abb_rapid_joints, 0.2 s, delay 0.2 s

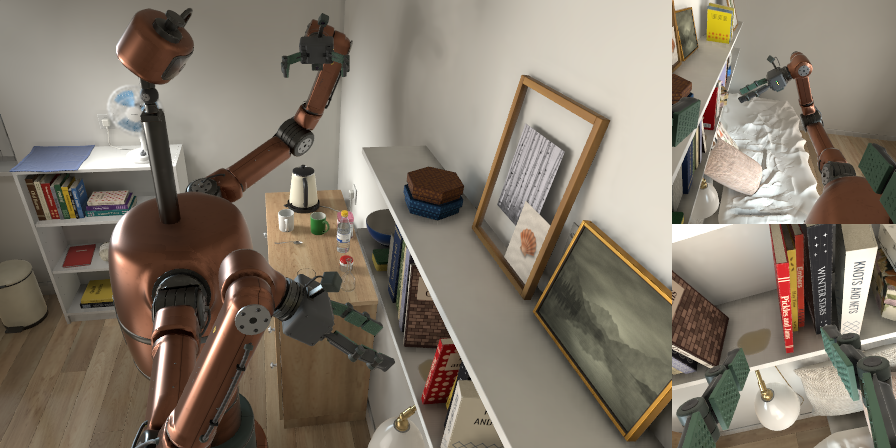R joints 4 87 60 102 -91 100 10, 407 -532 193, 80 0 -60, 0 -100 0, 71. L joints 95 55 -10 69 -42 90 -23, 374 137 481, -15 -98 -17, -99 16 -5, 138. Torso joints 569. Camera 231 -1099 802, 14 83 -53, 99 -15 3
T_ROB_R: MoveAbsJ [3.6,86.5,60.1,102.1,-90.7,100.3,9.7], vmax, fine, tool0;
T_ROB_R: g_MoveTo 71.3;
T_ROB_L: MoveAbsJ [94.7,54.5,-10.1,69.2,-41.5,90.3,-22.5], vmax, fine, tool0;
T_ROB_L: g_MoveTo 138.0;
Set_torso [568.8];

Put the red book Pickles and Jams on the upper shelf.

T_ROB_R: MoveAbsJ [4.0,87.3,51.0,98.6,-90.0,93.0,11.9], vmax, fine, tool0;
T_ROB_R: g_MoveTo 47.0;
